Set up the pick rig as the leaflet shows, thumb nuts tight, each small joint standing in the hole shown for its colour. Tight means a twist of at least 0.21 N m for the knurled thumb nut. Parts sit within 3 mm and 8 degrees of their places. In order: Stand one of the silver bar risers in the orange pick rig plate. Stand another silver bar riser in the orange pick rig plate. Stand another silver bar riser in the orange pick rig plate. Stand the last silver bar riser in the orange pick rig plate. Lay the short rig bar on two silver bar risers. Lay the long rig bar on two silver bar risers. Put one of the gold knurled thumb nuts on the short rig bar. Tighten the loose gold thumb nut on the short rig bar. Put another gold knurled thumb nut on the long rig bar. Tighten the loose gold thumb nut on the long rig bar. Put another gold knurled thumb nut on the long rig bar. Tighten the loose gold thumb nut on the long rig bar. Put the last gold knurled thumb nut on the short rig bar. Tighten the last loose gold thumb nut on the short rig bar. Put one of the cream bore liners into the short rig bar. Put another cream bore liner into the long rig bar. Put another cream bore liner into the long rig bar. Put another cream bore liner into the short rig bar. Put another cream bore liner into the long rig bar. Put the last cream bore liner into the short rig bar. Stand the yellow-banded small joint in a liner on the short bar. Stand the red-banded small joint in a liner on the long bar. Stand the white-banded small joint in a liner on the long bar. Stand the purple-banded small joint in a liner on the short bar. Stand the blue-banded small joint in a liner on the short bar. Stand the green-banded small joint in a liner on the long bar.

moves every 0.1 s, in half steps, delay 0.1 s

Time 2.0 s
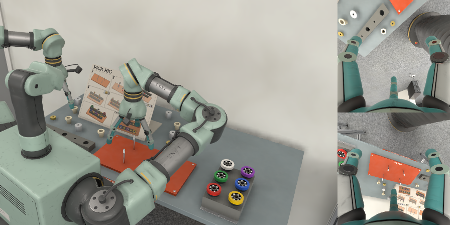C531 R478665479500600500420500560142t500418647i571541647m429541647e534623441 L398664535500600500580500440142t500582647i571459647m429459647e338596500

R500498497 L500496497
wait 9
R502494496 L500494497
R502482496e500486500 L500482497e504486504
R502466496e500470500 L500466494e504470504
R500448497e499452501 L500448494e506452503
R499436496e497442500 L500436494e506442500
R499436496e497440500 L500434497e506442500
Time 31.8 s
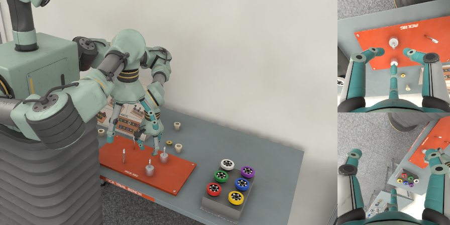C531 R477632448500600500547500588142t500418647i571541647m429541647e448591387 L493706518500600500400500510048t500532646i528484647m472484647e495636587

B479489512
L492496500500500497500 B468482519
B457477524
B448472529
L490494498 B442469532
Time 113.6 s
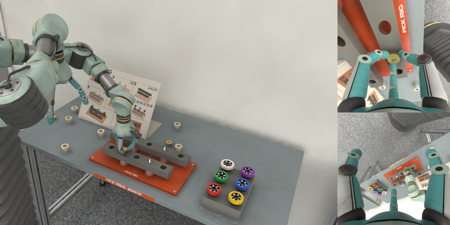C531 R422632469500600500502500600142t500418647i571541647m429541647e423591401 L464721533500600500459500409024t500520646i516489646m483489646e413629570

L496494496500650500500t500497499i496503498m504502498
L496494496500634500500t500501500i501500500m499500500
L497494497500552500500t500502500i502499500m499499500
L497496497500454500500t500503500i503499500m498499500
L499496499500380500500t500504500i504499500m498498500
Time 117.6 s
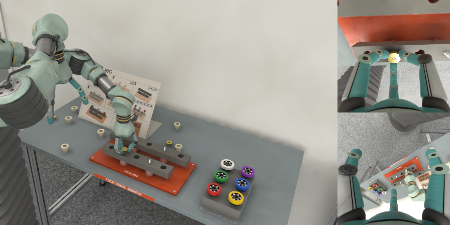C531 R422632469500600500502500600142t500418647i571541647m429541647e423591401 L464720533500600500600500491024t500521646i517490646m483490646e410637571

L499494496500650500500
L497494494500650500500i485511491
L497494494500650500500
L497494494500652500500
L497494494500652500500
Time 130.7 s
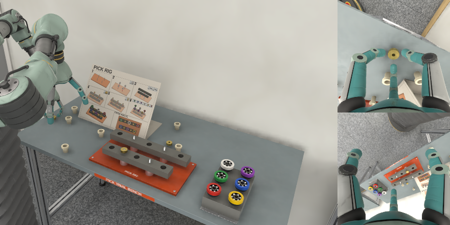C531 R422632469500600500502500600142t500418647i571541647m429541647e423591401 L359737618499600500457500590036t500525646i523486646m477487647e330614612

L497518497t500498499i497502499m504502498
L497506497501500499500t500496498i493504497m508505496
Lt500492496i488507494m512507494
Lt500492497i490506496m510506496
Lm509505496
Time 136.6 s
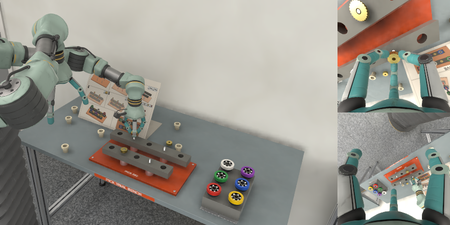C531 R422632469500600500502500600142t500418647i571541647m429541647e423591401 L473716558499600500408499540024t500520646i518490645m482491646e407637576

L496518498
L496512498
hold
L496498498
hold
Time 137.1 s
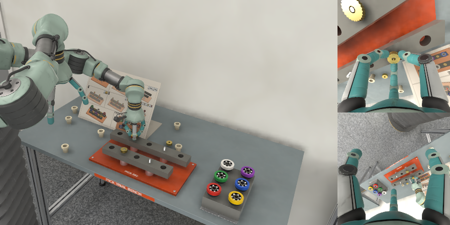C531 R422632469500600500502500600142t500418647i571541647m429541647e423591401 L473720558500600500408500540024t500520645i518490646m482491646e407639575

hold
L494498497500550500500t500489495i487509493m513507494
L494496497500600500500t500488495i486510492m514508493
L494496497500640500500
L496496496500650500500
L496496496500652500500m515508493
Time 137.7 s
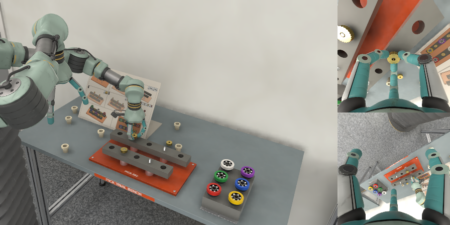C531 R422632469500600500502500600142t500418647i571541647m429541647e423591401 L473720558500600500453500588024t500520645i517490645m482491646e407637575

L494496497500652500500
L494496497500650500500
L494496497500650500500
L494496497500650500500
L494496497501652499500
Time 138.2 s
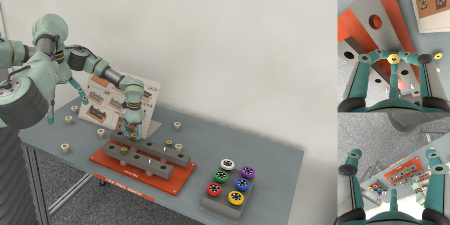C531 R422632469500600500502500600142t500418647i571541647m429541647e423591401 L473720558500600500559500580024t500520646i517490645m482491646e408634575

L494496497501652499500
L496496498501652499500
L496496498501650501500
L496496498501650501500
L497496497500650500500
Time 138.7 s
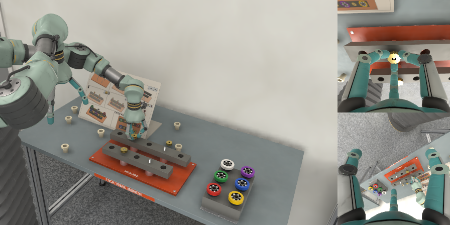C531 R422632469500600500502500600142t500418647i571541647m429541647e423591401 L473720558500600500600500492024t500520646i517491645m483491646e409632575

L497496497500652500500
L497496497500652500500
L496496498500652500500
L496496498500650500500
L496496498500650500500
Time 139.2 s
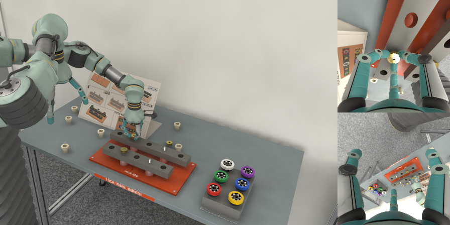C531 R422632469500600500502500600142t500418647i571541647m429541647e423591401 L472720558500600499536499407023t500520646i518491645m483491646e410631574

L497496497500650500500
L496496496500650500500t500490495i489507494m510505495
L496496496500652500500t500497499i496502499m503502499
L496496496500636500500t500501500i501500500m499500500
L496496498500552500500t500503500i502500500m498500500
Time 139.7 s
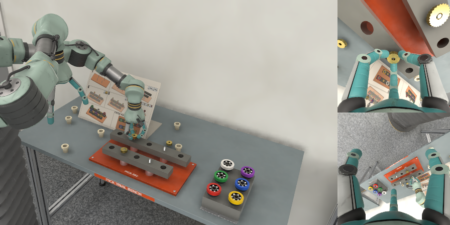C531 R422632469500600500502500600142t500418647i571541647m429541647e423591401 L472720558499600500424500434026t500520646i519489646m482490646e411629573

L496496498500454500500t500504500i503500500m498499500
L496496498500380500500t500505500i504499500m497498500
L497496497500354500500t500503500
L497496497500350500500t500502500m497498500
L496496498501348499500t500501500i501499500
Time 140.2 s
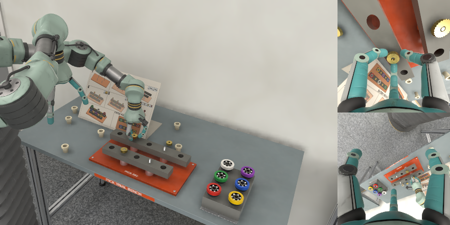C531 R422632469500600500502500600142t500418647i571541647m429541647e423591401 L472720558499600499481499402035t500526646i523488646m478488646e410630574

L496496498501350499500t500502501i501498500m498498500
L496496498501350499500
L497496500500350500500
L496496498500348500500
L497496497500348500500
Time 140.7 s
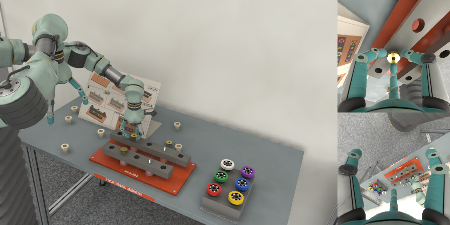C531 R422632469500600500502500600142t500418647i571541647m429541647e423591401 L472720558500600500573500432039t500528647i524486646m476486646e409631574

L497496497500350500500
L497496497500350500500
L496496498500350500500
L496498498500350500500
L497496497500350500500
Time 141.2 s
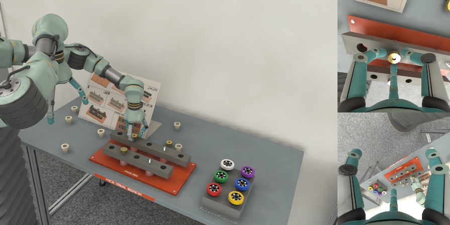C531 R422632469500600500502500600142t500418647i571541647m429541647e423591401 L472720558500600500593500537039t500528647i524486646m476486646e409633575

L497496497501350501500
L497496497501350501500e503508489
L497498497501350501500
L497496497501350499500t500498500i498501500m502501500
L497496497501348499500t500496499i496502499m504503499
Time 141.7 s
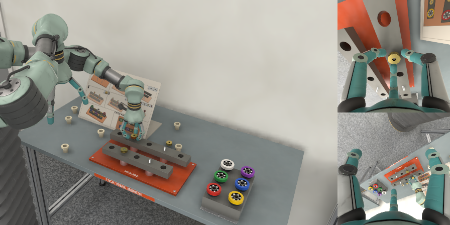C531 R422632469500600500502500600142t500418647i571541647m429541647e423591401 L473720558500600500508500600039t500528647i524486646m476486646e408635575

L496496498500348500500t500497500i498501501m502502500
L496496498500350500500t500495500i497502501m504502500
L496496498500366500500i497502501m503502501
L499496499500450500500t500495500i496502500m504502500
L497498497500546500500t500498500m500501500
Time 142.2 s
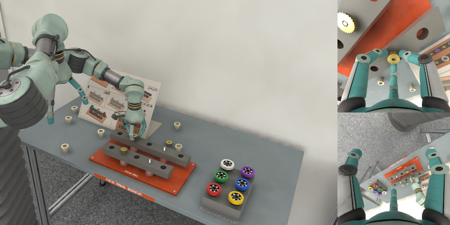C531 R422632469500600500502500600142t500418647i571541647m429541647e423591401 L472720558500600500416500554029t500522647i520489647m480488647e407638575

L497496497500620500500t500496498i494503497m506504497
L497496497500646500500t500492496i490506494m511506494
L497496497500650500500t500489495i487508493m515507493
L497494497500650500500t500489495i487509493m517507492
L497494497499650499500t500488494i486509492m518508491
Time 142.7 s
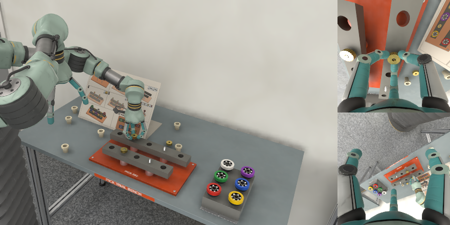C531 R422632469500600500502500600142t500418647i571541647m429541647e423591401 L472720558499600500496500600024t500520646i517490645m481491646e408636574

L497494497499650499500
L497494497500652500500m517507492
L496494496501652499500i486509493
L496494496500652500500
L496492496500650500500
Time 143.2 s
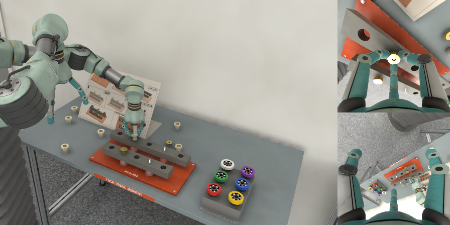C531 R422632469500600500502500600142t500418647i571541647m429541647e423591401 L473720558500600500589500546023t500520646i517491646m482490646e409633575

L494492497500650500500
L494494497500650500500
L494494497500650500500
L494494497500650500500
L494492497500652500500i484507492m514508492
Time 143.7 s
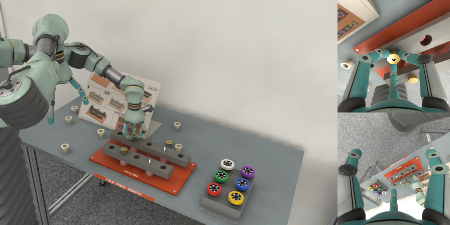C531 R422632469500600500502500600142t500418647i571541647m429541647e423591401 L473720558500600500580500440023t500520646i518491646m483490646e409631574

L496494498500652500500
L496494498500652500500
L496492498499650501500
L494492497500650500500
L494492497500650500500t500491496i488507494m511506494
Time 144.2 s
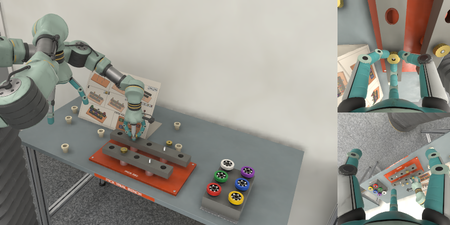C531 R422632469500600500502500600142t500418647i571541647m429541647e423591401 L473720558500600500481500402023t500519645i517490646m483490646e410630574

L494492497500650500500t500497499i496502498m504502498
L496492498500634500500t500501500i501500500m499500500
L496494498500550500500t500503500i502499500m499499500
L496494498500454500500t500504500i503499500m498499500
L496496498500380500500t500504500i504499500m497498500
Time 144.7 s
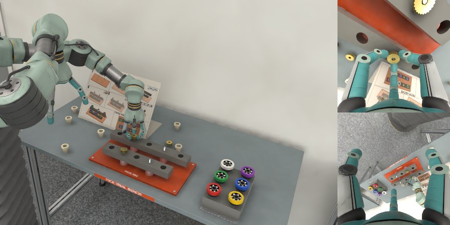C531 R422632469500600500502500600142t500418647i571541647m429541647e423591401 L473720558500600500421500439028t500522646i519489646m480489646e411628573

L497496500500356500500t500504500i504498500m496498500
L497498500500350500500t500504500i503498500
L496498498500350500500
L496498498500350500500t500502501m499499500
L496496498500358500500
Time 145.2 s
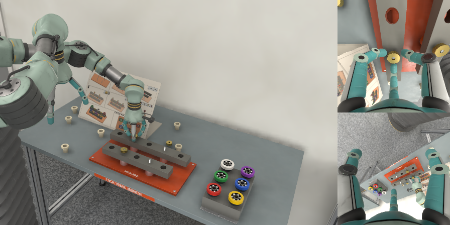C531 R422632469500600500502500600142t500418647i571541647m429541647e423591401 L472720558500600499525499403038t500527646i524487646m476487646e410630574

L497494497500398500500
hold
L497496497
hold
hold
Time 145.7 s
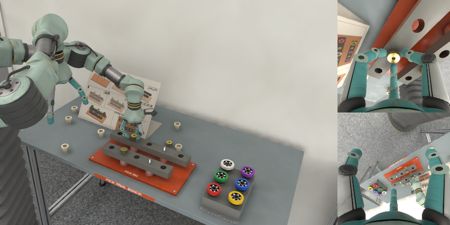C531 R422632469500600500502500600142t500418647i571541647m429541647e423591401 L473720558500600499565499424039t500528647i524486646m476486646e409631574

L496496498500450500500
L496496498500400500500
L496496498500360500500
L497498497500352500500
L496498496500350500500
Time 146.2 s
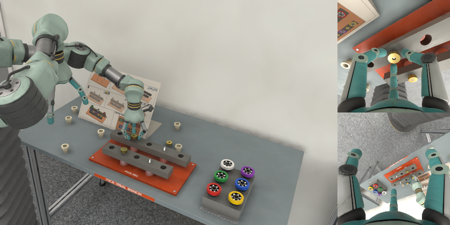C531 R422632469500600500502500600142t500418647i571541647m429541647e423591401 L472720558500600499598499481039t500528647i524486646m476486646e409632575

L497498497501350501500
L497496497501350501500
L497496497501350501500
L497496497501348499500
L496498498501348499500
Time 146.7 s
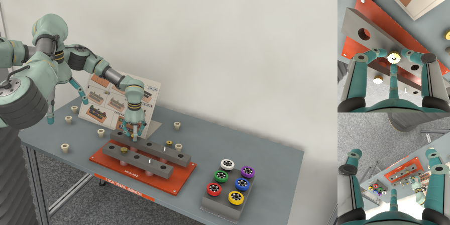C531 R422632469500600500502500600142t500418647i571541647m429541647e423591401 L473720558500600500560500580039t500528647i524486646m476486646e408635575

L496498498500350500500e503510492
L496496498500350500500t500498500i498501500m502501500
L497496497500350500500t500496499i496502499m504503499
L497496497500350500500t500497500i498501500m502501500
L497496497500350500500t500495500i497502500m503502500
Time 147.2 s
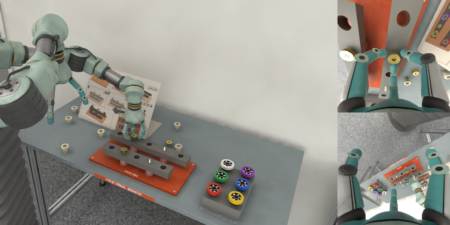C531 R422632469500600500502500600142t500418647i571541647m429541647e423591401 L472720558500600500453500588033t500525646i521488646m479488646e408637575

L496498498500366500500i497502501m503502501
L496496498500448500500t500495500
L496498498500546500500t500496500i496502500m504502500
L496496498500620500500t500498499i497501498m503502498
L497496497500646500500t500495497i493504496m509504495
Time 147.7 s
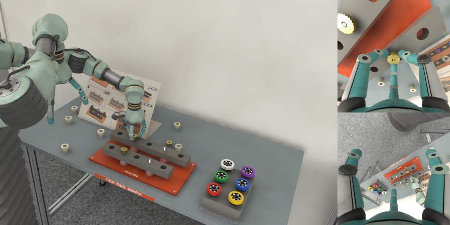C531 R422632469500600500502500600142t500418647i571541647m429541647e423591401 L472720558499600500435500576026t500520647i518489647m480489647e407638575

L497496497500650500500t500491496i489507494m514507493
L497494497500650500500t500489495i487509493m517507492
L497494497499650499500t500488494i485510492m518508491
L497494497499650499500i486509492
L497494497499652499500
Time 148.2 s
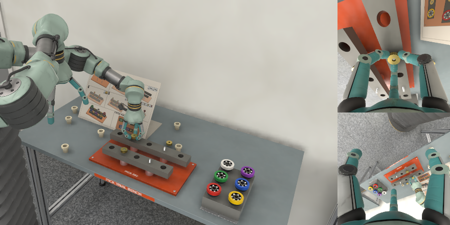C531 R422632469500600500502500600142t500418647i571541647m429541647e423591401 L473721558500600500540500592023t500519646i517490645m481491646e408635575

L496492496501652499500m517507492
L496492496501652499500
L496492496500650500500
L496494496500650500500
L496494496500650500500
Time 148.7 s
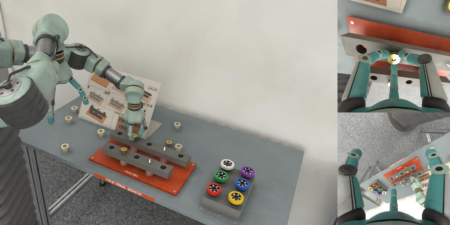C531 R422632469500600500502500600142t500418647i571541647m429541647e423591401 L473721558500600500599500514023t500520646i517491645m482491646e409633575

L494492497500650500500
L494492497500650500500
L494492497500650500500
L494492497500652500500
L494492497500652500500
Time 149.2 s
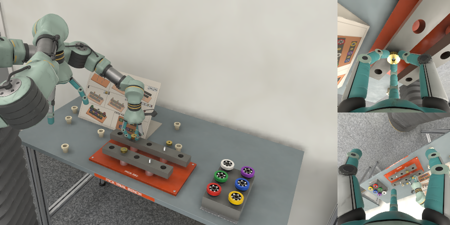C531 R422632469500600500502500600142t500418647i571541647m429541647e423591401 L473721558500600500546500411023t500520645i518491645m483490646e410631574

L496492498500652500500
L496492498500650500500
L496492498500650500500t500491496i488506494m512506494
L496492498500650500500t500497499i496502498m504502498
L496492498500634500500t500501500i501500500m499500500
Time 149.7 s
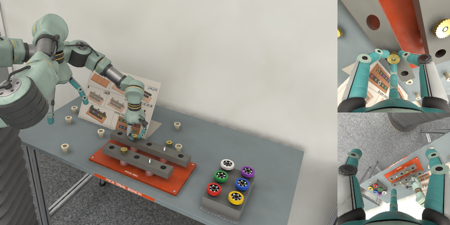C531 R422632469500600500502500600142t500418647i571541647m429541647e423591401 L473721558500600500440500420024t500520645i518490646m482490646e411629573

L496492498500550500500t500502500i502499500m498499500
L496494498500454500500t500503500i503499500m498498500
L496496498500380500500t500504500i503499500m497498500
L496498498500356500500
L496498498500350500500t500503500i502499500m497499500
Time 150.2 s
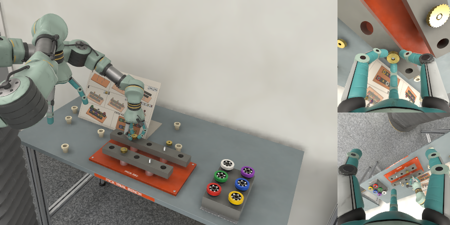C531 R422632469500600500502500600142t500418647i571541647m429541647e423591401 L472720558500600500460500408033t500524646i522489646m479488646e410629574

L496498498500350500500t500502500i502498500m498499500
L496496498500350500500t500502500m498499500
L497496497500350500500t500502501
L497496497500348500500i501499501
L497496497500348500500
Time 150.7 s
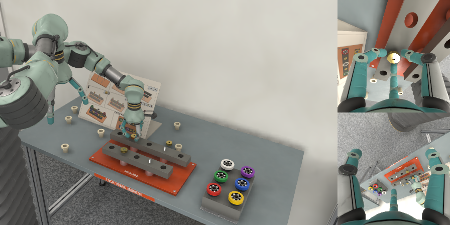C531 R422632469500600500502500600142t500418647i571541647m429541647e423591401 L472720558500600499556499417038t500527646i524487646m476487646e410631574

L496496498500350500500m500499500
L496496498500350500500
L496496498500350500500
L497496497501350501500
L497496497501350501500
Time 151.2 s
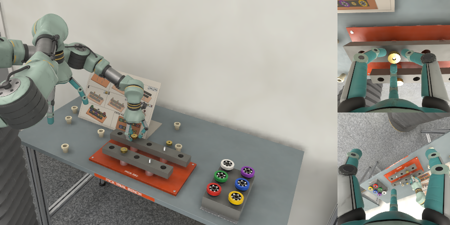C531 R422632469500600500502500600142t500418647i571541647m429541647e423591401 L472720558500600500597500526039t500528647i524486647m476486646e409633575

L497496497500350500500
L497496497501350499500
L496496498501350499500
L496496496500350500500e506508489
L497496497500348500500t500498500i498501500m502501500
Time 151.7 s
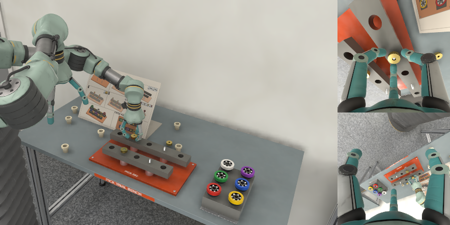C531 R422632469500600500502500600142t500418647i571541647m429541647e423591401 L472720558500600500519500598039t500528647i524486647m476486646e408636575

L499496499500348500500t500496499i494503498m504503499
L497496497500350500500t500497500i496502500m502502501
L496498498500350500500t500495500i495502500m503502500
L496496498500366500500i497502501m503502501
L497496500500448500500t500495500i496502500m504502500
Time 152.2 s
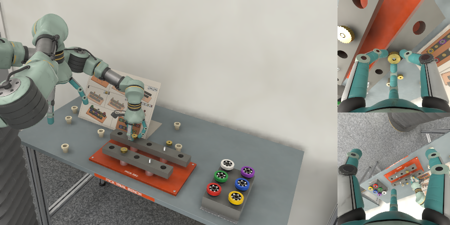C531 R422632469500600500502500600142t500418647i571541647m429541647e423591401 L472720558499600500420500560029t500522647i519489647m480488647e407638574

L496496498500546500500t500498500i499501500m501500500
L496496498500620500500t500495498i493504497m507504497
L497496497500646500500t500490495i487508493m513507493
L497496497500650500500t500487494i482511490m518510490
L497496497500652500500i484510490
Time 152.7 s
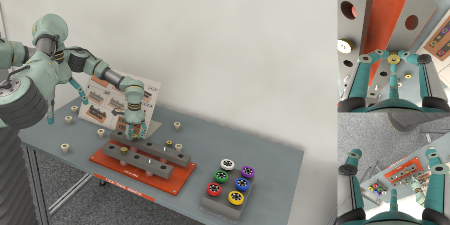C531 R422632469500600500502500600142t500418647i571541647m429541647e423591401 L472721558499600500474500597024t500519646i516490646m481490646e408636574

L497494497499652499500i484510491m517508491
L497494497499650499500i485510491
L497494497499650499500
L496494496501650499500t500488494
L496494496501652499500
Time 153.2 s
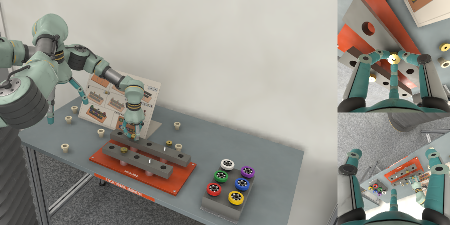C531 R422632469500600500502500600142t500418647i571541647m429541647e423591401 L472721558500600500576500565023t500520646i516491646m481490646e409634575

L496494496500650500500
L496494496500650500500i485509492m517506492
L496494496500650500500
L496494496500652500500
L496494496500644500500
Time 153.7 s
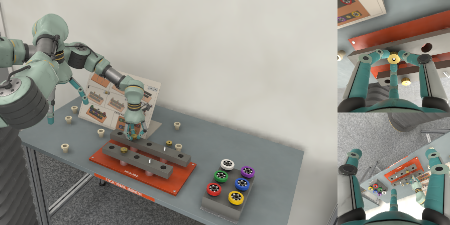C531 R422632469500600500502500600142t500418647i571541647m429541647e423591401 L473721558501600500595499470023t500520646i517491646m482490646e409632574

L494494497500602500500
hold
Li483509490m515508492
hold
hold
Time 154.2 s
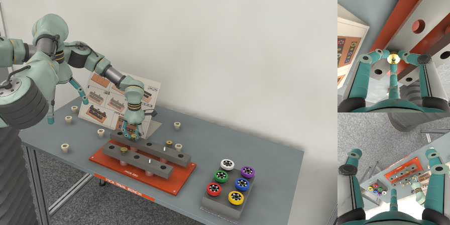C531 R422632469500600500502500600142t500418647i571541647m429541647e423591401 L473721558501600500565499424023t500519646i517491646m483489646e410631574

L494492497500548500500
L494492497500598500500
L494492497500640500500
L494492497500650500500
L494492497500650500500
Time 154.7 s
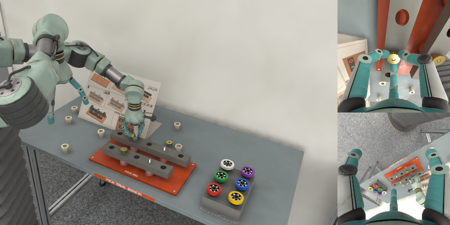C531 R422632469500600500502500600142t500418647i571541647m429541647e423591401 L473721558500600499503499400023t500519646i517491646m483490646e410630574

L494492497500650500500t500491496i487507493m512506494
L494492497500650500500t500497499i495502498m504502498
L496492498500634500500t500501500i501500500m499500500
L496492498500552500500t500503500i502500500m498499500
L496494498501454501500t500504500i503500500m498499500
